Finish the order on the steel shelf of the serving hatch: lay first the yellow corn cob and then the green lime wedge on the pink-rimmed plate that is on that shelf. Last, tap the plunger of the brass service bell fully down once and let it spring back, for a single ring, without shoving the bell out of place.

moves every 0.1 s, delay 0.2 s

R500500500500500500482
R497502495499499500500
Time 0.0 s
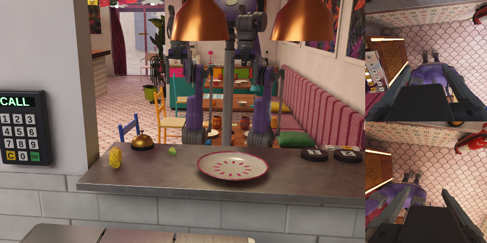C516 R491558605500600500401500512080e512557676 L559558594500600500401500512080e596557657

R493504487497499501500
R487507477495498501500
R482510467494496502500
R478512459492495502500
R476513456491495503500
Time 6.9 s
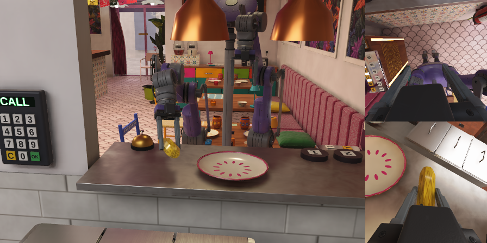C516 R488592495509579439405488471043e501572629 L559558594500600500401500512080e596557657

R552501492501496497500
R551505491501496497500
R549510490502497496500
R542515489503497496500
R533518489503497497500
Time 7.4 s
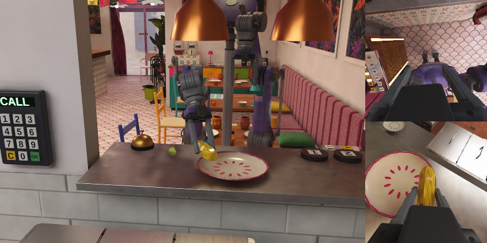C516 R516594491518579442407495464043e508575624 L559558594500600500401500512080e596557657

R521516491502498498500
R512512495501499499517
R506506498
R502501500
hold
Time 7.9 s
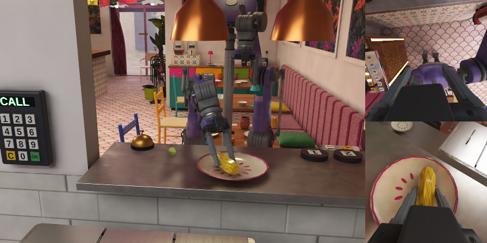C516 R529601486523581446408500461051e512581617 L559558594500600500401500512080e596557657

hold
hold
hold
hold
R499492503499500500500
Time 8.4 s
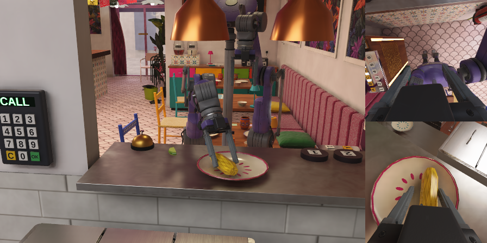C516 R529601486523581446408500461060e512581617 L559558594500600500401500512080e596557657

R497483506497501500500
R494471511495503499500
R490465517495504499484
R479474527499504500500
R468488534503504501500
R462496538505504501500
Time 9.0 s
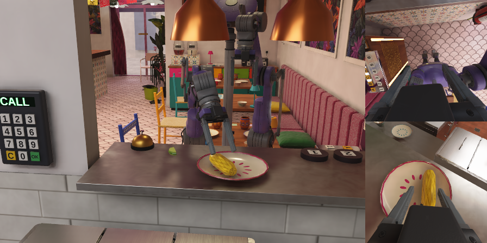C516 R527591491521577440407499464057e512576624 L559558594500600500401500512080e596557657

R462499539506504501500
R462500539506504500500
R462500538505504500500
R462501538503504501500
R463503537502504501500
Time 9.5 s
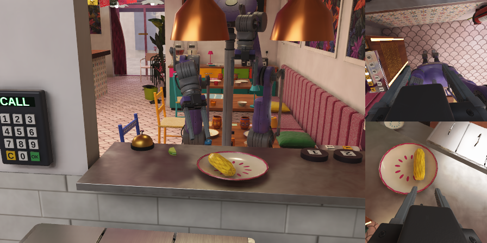C516 R508587510517582445404500471044e507564642 L559558595500600500401500512080e596557657

R465507535502504501500
R468511530502504501500
R476513521502503501500
R484513512501502500500
R492508505501501500500
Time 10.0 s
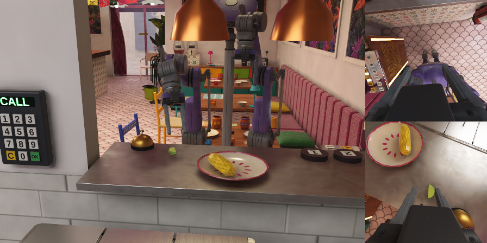C516 R489590529512584447402500478044e507559660 L559558595500600500401500512080e596557657

hold
R500500500
hold
R500501499
R501506496
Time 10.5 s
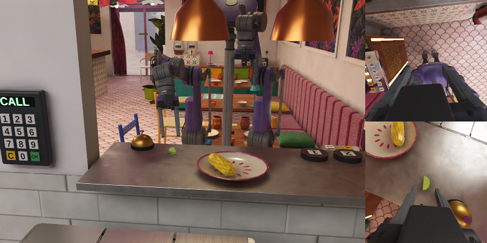C516 R485594533511585448402500480044e508558663 L559558594500600500401500512080e596557657

R502513492
R502520488
R502524485
R502520487
R502514492
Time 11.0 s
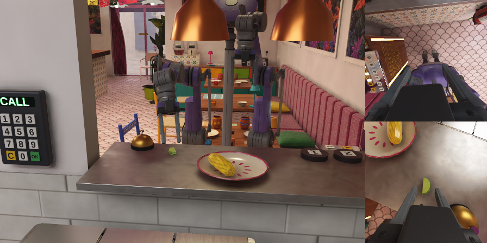C516 R486600529511585448402500480044e507558661 L559558595500600500401500512080e596557657

R501507497
R500502499
hold
R500500500500500500473
hold
hold
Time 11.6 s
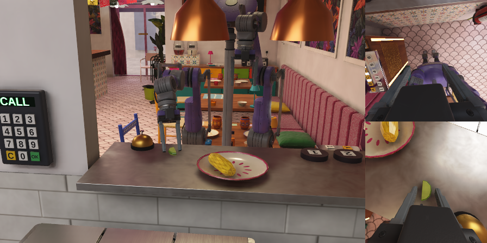C516 R486605526511585448402500480044e507559658 L559558595500600500401500512080e596557657

hold
hold
R499500500500500500493
hold
R500500500
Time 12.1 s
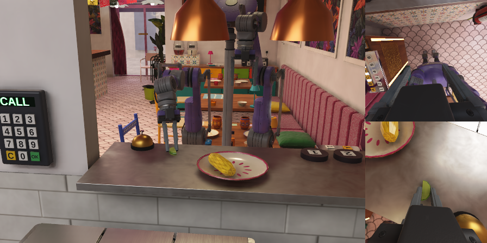C516 R486605526511585448402500480020e507559658 L559558595500600500401500512080e596557657

R500497500500500500505
R500492500
R500485500
R500480500
R500479500
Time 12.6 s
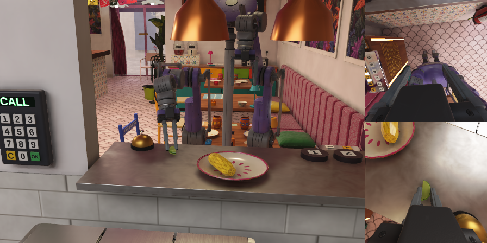C516 R486604526511585448402500480019e507559658 L559558594500600500401500512080e596557657

R500482500
R500489500
R500495500
hold
hold
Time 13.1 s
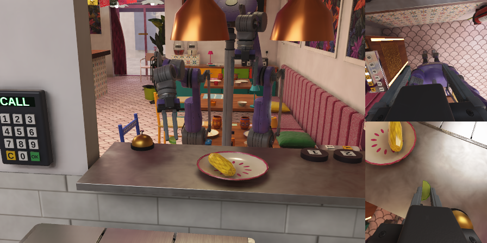C516 R486594526511585448402500480019e506560656 L559558594500600500401500512080e596557657

hold
R507496496
R515492492500499500500
R526488486500497500500
R536487481500496500500
R543491478499496500500
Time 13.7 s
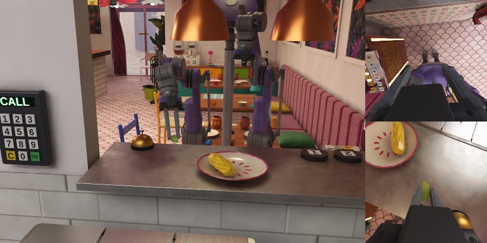C516 R489592524511585448402500480019e506560654 L559558595500600500401500512080e596557657

R547496476499496500500
R548499475499495500500
R548500475499495499500
R548502474499496499500
R547504474499496500500
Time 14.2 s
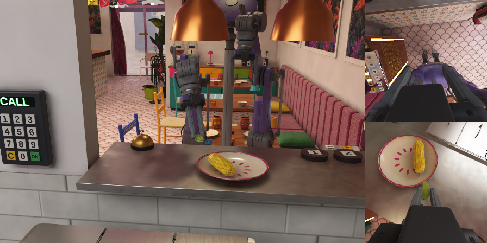C516 R511588512514585449404499472019e508564642 L559558595500600500401500512080e596557657

R544512474499495500500
R540521475500495500500
R531527478501496500500
R522528482501496500500
R514522488
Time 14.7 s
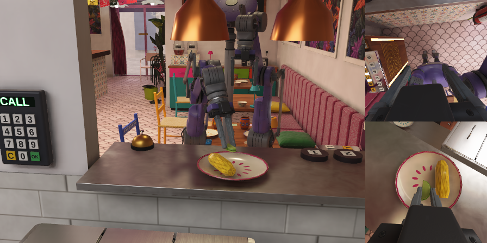C516 R535594499519584450407499464019e515574626 L559558595500600500401500512080e596557657

R508514493500498499515
R504506497
R501502499500500500500
hold
hold
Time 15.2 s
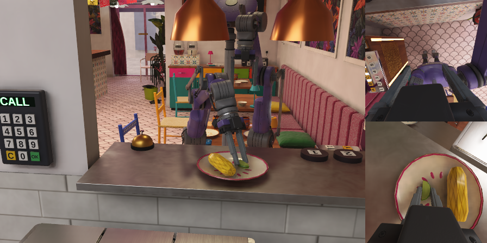C516 R542604492521585451408500460028e517578621 L559558595500600500401500512080e596557657

hold
R499492503499501500500
R497482505498502499500
R496470509496503499500
R491464513495504499465
R479469518499506500500
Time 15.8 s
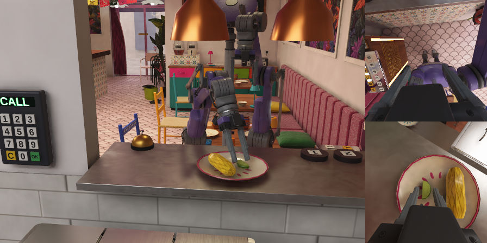C516 R542600493521584450408500462034e517577622 L559558594500600500401500512080e596557657

R465480522503507500500
R456490524506507501500
R452496525508508501500
R452498526509508501500
R452498526509508501500
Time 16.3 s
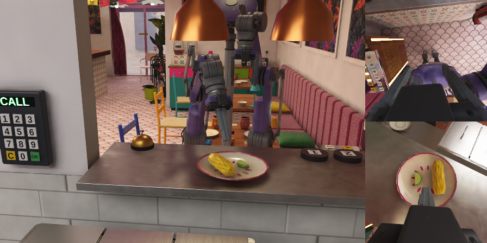C516 R529587503515584448404500472000e513571629 L559558594500600500401500512080e596557657

R452498525509508501500
R452499525508508501500
R452499525507507501500
R452498526507507501500
R452498525507508501500
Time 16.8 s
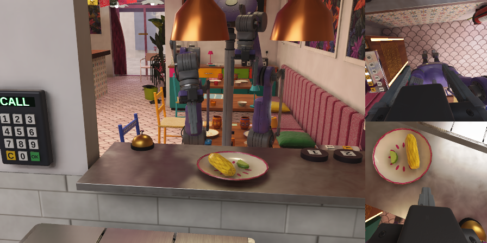C516 R503586517508591460401502486000e507569634 L559558594500600500401500512080e596557657

R453498525506508502500
R453498525506508502500
R453499525506507501500
R455501523505507501500
R459503521505507501500
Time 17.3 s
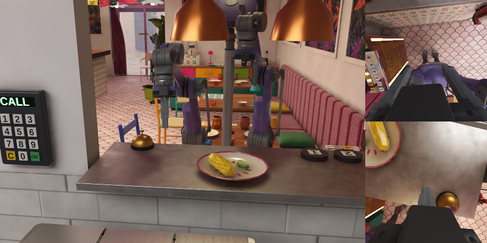C516 R478585531501596471400501501000e501568637 L559558594500600500401500512080e596557657

R469503516505505501500
R479504510504503500500
R490503505502502500500
hold
R500500500
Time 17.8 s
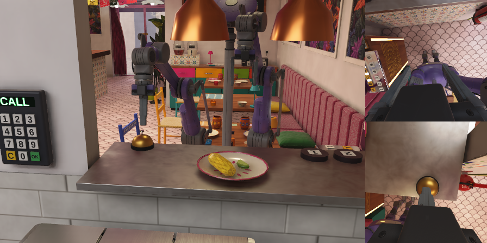C516 R459586541498598479401500511000e495569637 L559558595500600500401500512080e596557657

hold
hold
hold
R500505500
R500511500
R500513500
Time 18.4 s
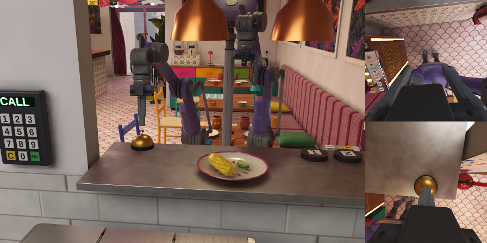C516 R458586541498598479401500511000e495569637 L559558594500600500401500512080e596557657

R500511500
R500509500
R500508500
R500505500
hold
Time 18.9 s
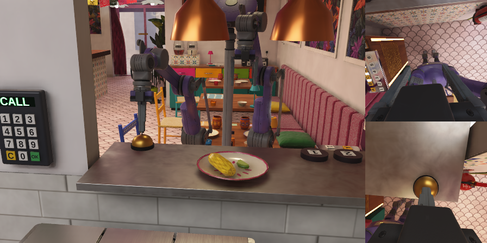C516 R458592541498598479401500511000e497566641 L559558594500600500401500512080e596557657

R500498500
R500491501
R502481505
R504475512500500500540
R508474521500500500540
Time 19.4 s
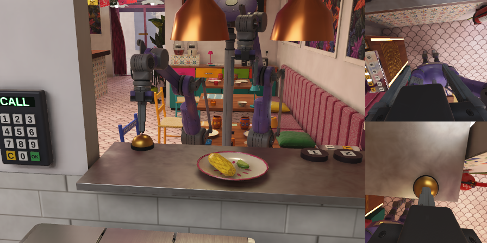C516 R458591541498598479401500511000e497566641 L559558594500600500401500512080e596557657

R511477528500500500540
R512482530500500500540
R510487527500500500540
R506493516500500500540
R502498505500500500539
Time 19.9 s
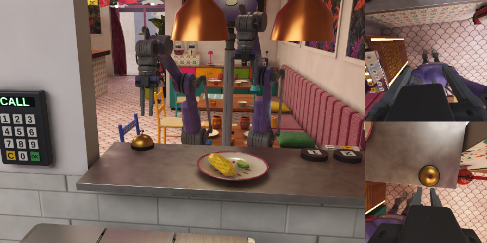C516 R462579553498598479401500511026e499563646 L559558595500600500401500512080e596557657

hold
hold
hold
hold
hold
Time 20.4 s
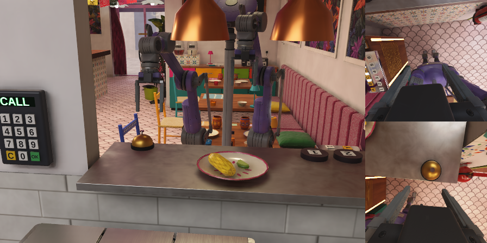C516 R464577557498598479401500511080e501562650 L559558594500600500401500512080e596557657

hold
hold
hold
hold
hold
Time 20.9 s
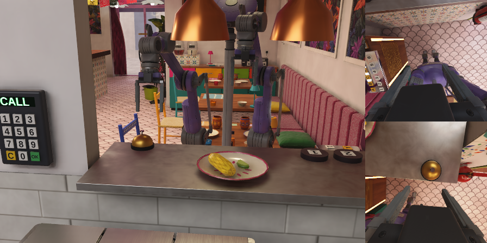C516 R464577557498598479401500511080e501562650 L559558594500600500401500512080e596557657

hold
hold
hold
